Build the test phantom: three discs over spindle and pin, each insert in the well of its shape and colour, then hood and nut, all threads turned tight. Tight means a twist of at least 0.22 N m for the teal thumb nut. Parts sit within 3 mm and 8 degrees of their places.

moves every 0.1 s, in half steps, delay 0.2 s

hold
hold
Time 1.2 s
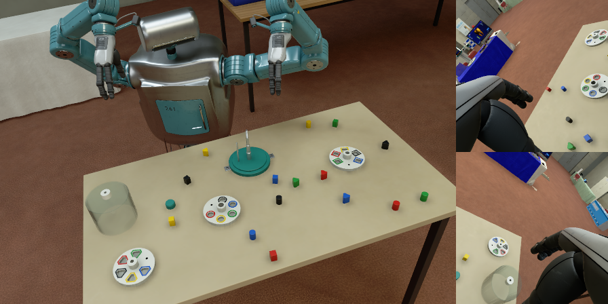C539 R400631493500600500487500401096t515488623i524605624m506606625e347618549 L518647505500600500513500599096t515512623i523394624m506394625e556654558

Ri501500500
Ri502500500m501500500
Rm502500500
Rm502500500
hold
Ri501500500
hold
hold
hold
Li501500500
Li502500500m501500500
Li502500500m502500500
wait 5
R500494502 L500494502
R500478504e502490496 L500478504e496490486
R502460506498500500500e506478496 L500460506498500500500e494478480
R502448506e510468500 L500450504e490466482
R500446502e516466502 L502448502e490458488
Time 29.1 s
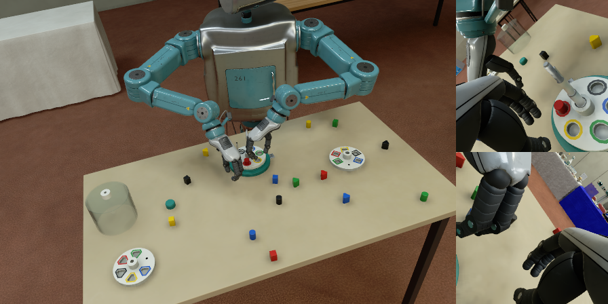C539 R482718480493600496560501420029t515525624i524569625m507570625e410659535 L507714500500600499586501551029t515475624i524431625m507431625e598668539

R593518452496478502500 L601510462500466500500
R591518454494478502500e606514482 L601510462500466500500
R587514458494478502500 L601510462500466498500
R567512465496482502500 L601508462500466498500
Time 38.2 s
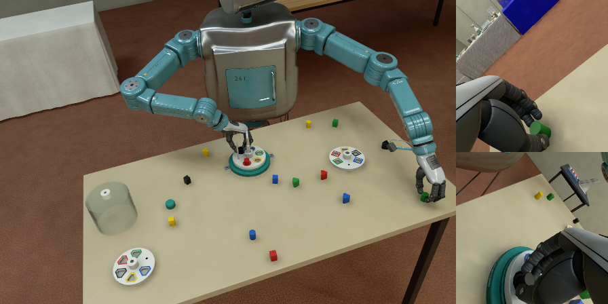C539 R484726524504599489596500529015t516531624i524562624m507562625e394670546 L628731456500600500461500592019t515470624i524435625m507437625e612670550

R500462500t500495500i500505500m500506500 Lt500498499i500499500m499502499
R500436500t500495500m500506500 Lt500494498i500500499m499504498
R500414498t500496501i500504501e496456494 Lt501491497i499502499m499505498
R498400498502502500500e498448494 Lt500491497m500505498
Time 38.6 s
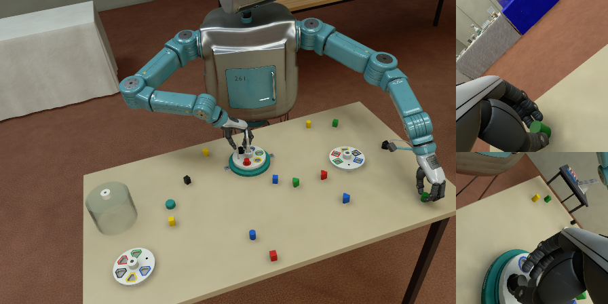C539 R484718524504599489596500529025t515527624i524567624m507567625e394667545 L628731456500600500461500592015t515468624i524437625m506438625e612670550

R494402494504504500500e498450496 L500496500
R480424480506504500500t500499500 L498482500t500491497i500504499m500506497
R463452463506506502500 L490464504500502500500t500493498i500503499m500506498
R447492447508508502500m500500501 L464454517500508500500
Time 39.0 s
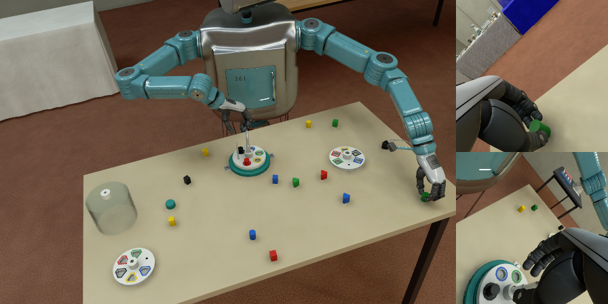C539 R482699522503600491596499527029t515525624i524569625m507569625e393657545 L627730456500600499461501592013t516466623i523438625m506438625e613670550

R439524439508508502500 L435454533500512500500
R437548439510508502500 L415466544502514500500t499492498
R445556443508508502500 L405480548502514500500t499490497i499504499m500507497
R463552461506506502500 L399492550502514502500t500488497e520490526
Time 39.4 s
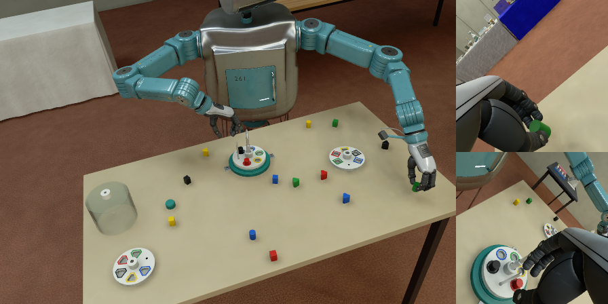C539 R470701510502600497598499521030t515525624i524569625m507569626e391660547 L616721462501600499468501595013t516467624i523438624m506439625e620666557

R478540480504504502500 L399496550500514502500t500488496i499505499m500508497
R492522492 L401496550500512502500
R498510498 L399500552502514502500
L401498550502514500500
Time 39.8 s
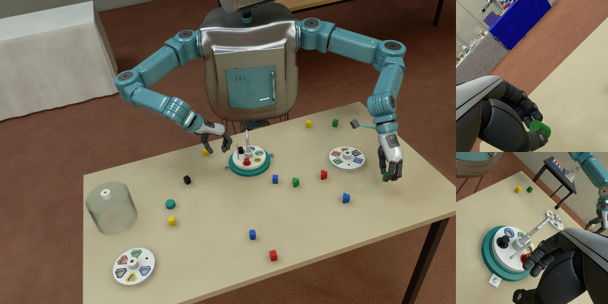C539 R465710505501600501598499518030t515525624i524569625m507569626e391664547 L595719472500600499477501597013t516466624i523439625m507439625e623665562

L401496550502514500500
L401496548502514500500e490504486
L401498548502514502500e486502480
L399498548500514502500e480504474
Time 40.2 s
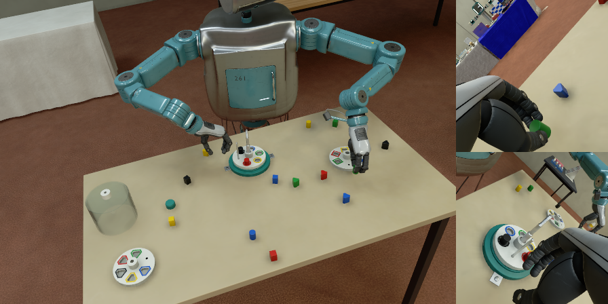C539 R465710505501600500598499518030t515525624i524569625m507569626e391664547 L574718483500600499487501599013t516466624i523439625m507439625e622667561

L401496550500514500500
L401496550502514500500
L401496548502514500500
L401496548500514500500t499491497i500503499m499507497
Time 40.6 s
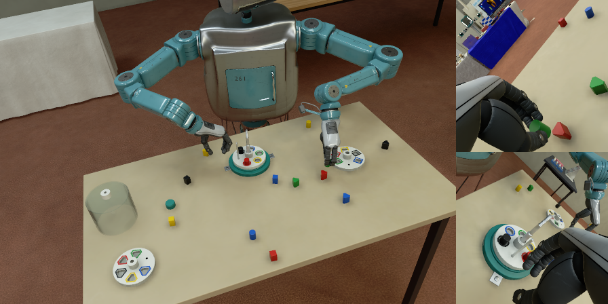C539 R465710505501600500598499518030t515525624i524569625m507569626e391664547 L553718493500600499497501600013t516466624i523439625m507439625e617668554

L401496550500514500500t499493498i500502499m499506497e449510453
L401496550502514500500t499491497i500503499m499507497e441508451
L401496548502512500500t499489497i499504499e433510451
L401498550500512500500t499488497m500508497e425514453
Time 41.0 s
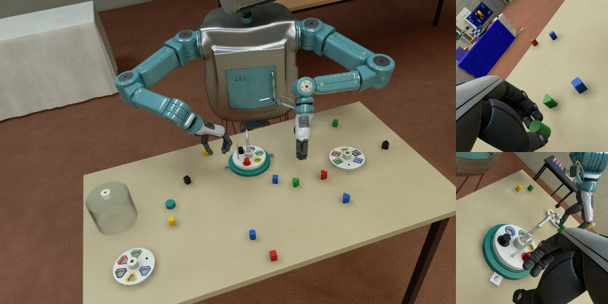C539 R465710505501600500598499518030t515525624i524569625m507569626e391664547 L532717504500600499507501600013t515467624i524439624m506439625e606671545

L401500550500514502500t500487496i499505498e419514456
L403504548502514502500
L411512544502512500500t500488497
L433520533500510500500
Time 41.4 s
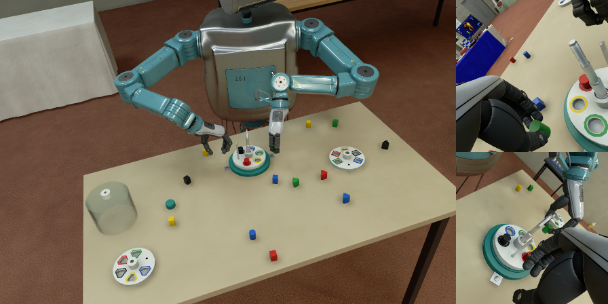C539 R465710505501600500598499518030t515525624i524569625m507569626e391664547 L511717514500600500517500599013t515466624i523439624m506439625e589674535

L460524519500508500500
L484518510t500489496i500503499m500507497
Lt499494498i500501500m500505498
Lt499495498m500504498
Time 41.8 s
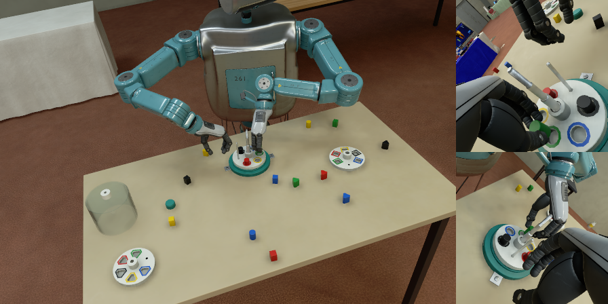C539 R465710505501600500598499518030t515525624i524569625m507569626e391664547 L501721519500600500522500598013t515466624i524439624m506439625e580678533

hold
L500500500m500505498
L500504502498500500500t500493498
L502506506496500500500t500491498i499502500m499506498
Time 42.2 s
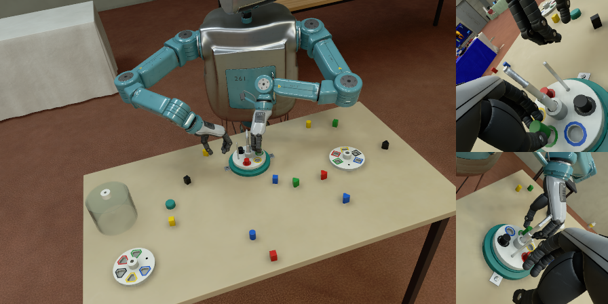C539 R465710505501600500598499518030t515525624i524569625m507569626e391664547 L501721519500600500522500598014t514467624i524439624m507439625e580678533

L502508506496500500500
L502508502t500491497i499503499
L500510500t500492498i500503499
L500512500t500493498
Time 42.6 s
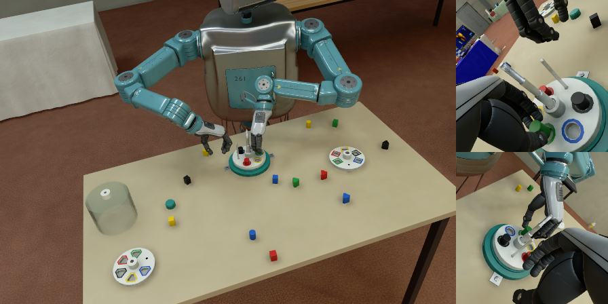C539 R465710505501600500598499518030t515525624i524569625m507569626e391664547 L502723520500600498522502598013t515467624i523439625m506439625e580679534

L500514500t500494498i500502499
L500514500
L500508500m500505498
Lt500492498
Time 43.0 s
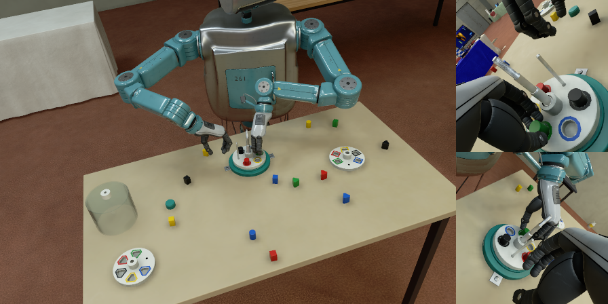C539 R465710505501600500598499518030t515525624i524569625m507569626e391664547 L502725520500600498522502598013t515467624i524439624m506439625e580680534

Lt500490498i499503500m500506498
Lt500490497
Lt500493498i500502499m500505498
Lt500498499i500501499m500502499
Lt500501500i500499500m500499500
Lt500501500i500498500
L500498500t500502500i500498500m500498500
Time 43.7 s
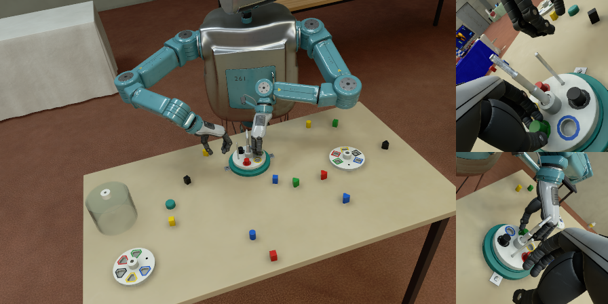C539 R465710505501600500598499518030t515525624i524569625m507569626e391664547 L502726520500600498522502598015t515468624i524439624m506438625e580681534

L500484500t500502500i500497500m500497500e498484494
L502466500500502500500t500506500i500494500m500493500
L522454502500510502500
L546454503502518504500i500497501
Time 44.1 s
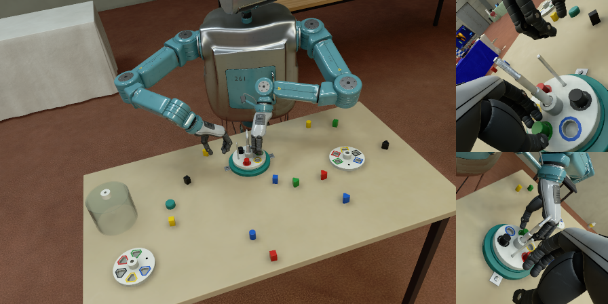C539 R465710505501600500598499518030t515525624i524569625m507569626e391664547 L502722520500600498523502597022t514471624i524435625m506434626e580678533

L574470503504526506500t501502500i500499501
L594488506504530508500
L604506508506530508500i500499500
L604514508506528508500e628470608
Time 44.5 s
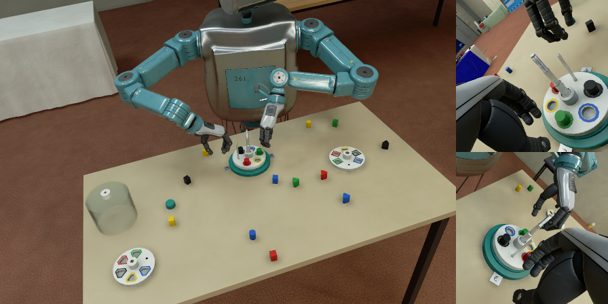C539 R465710505501600500598499518030t515525624i524569625m507569626e391664547 L516716521496600500539502592029t515475624i524431625m506430626e601673541

L600516506506528508500
L594516506506528506500
L574514505506522506500
L550508501504514504500
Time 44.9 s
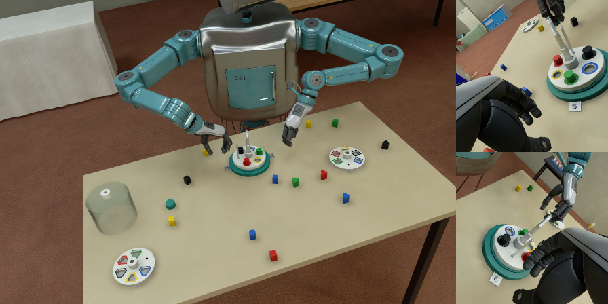C539 R465710505501600500598499518030t515525624i524569625m507569626e391664547 L536719523491599506557501582030t515475624i524431625m506430626e624667564

L526504500
hold
hold
hold
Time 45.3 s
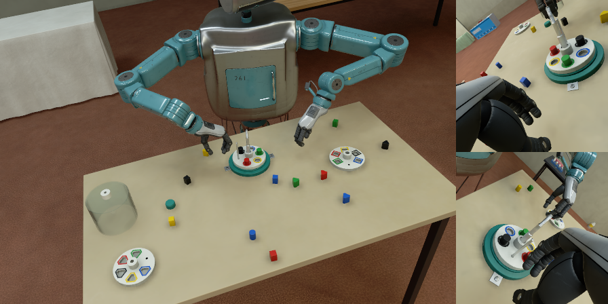C539 R465710505501600500598499518030t515525624i524569625m507569626e391664547 L543720523489599508562500578030t515475624i524430625m506430626e628664572

B500498503
B500495511
B500489523
B499484535
B499479546
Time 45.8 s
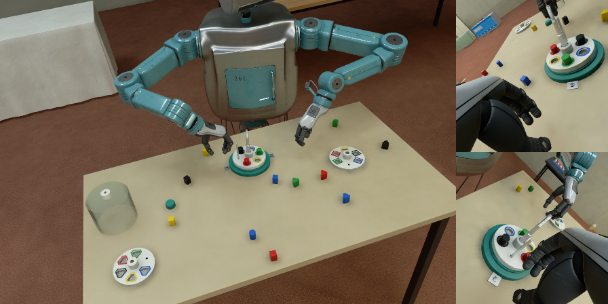C539 R467710504501600500598499521030t515525624i524569625m507569626e392664543 L544720525489599508559500580030t515475624i524430625m506430626e628664576

B500474555
B500470563
B500467569
B500466574
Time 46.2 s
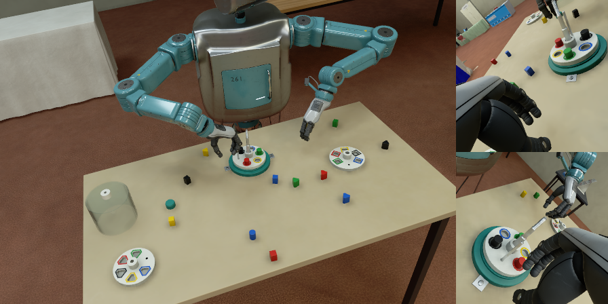C539 R474710500501600500594499534030t515525624i524569625m507569626e394664532 L549720532488599506548500588030t515475624i524430625m506430626e625664591

B501465577
B501464577
B501465575
B500467571
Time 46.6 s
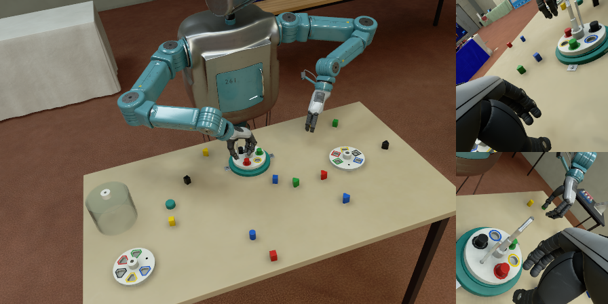C539 R490710497501600501582499557030t515525624i524569625m507569626e406664505 L554720546487599503524500597030t515475624i524430625m506430626e611664625

B500469566
B500473559
B500477551
B500481541
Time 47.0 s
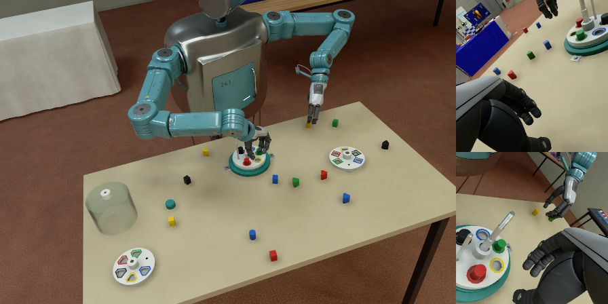C539 R502710497500600501569499572030t515525624i524569625m507569626e418664488 L555720558487599500504500600030t515475624i524430625m506430626e596664647

B500486529
B500492517
hold
hold
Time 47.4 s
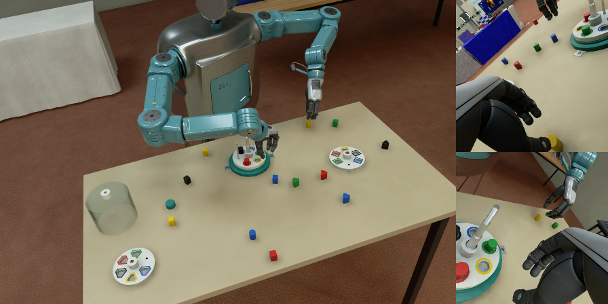C539 R508710498500600501562499579030t515525624i524569625m507569626e425664481 L555720564487599499495500600030t515475624i524430625m506430626e587664656

hold
hold
R496504484500506500500 L500508500
R491508466498512498500 L500518502
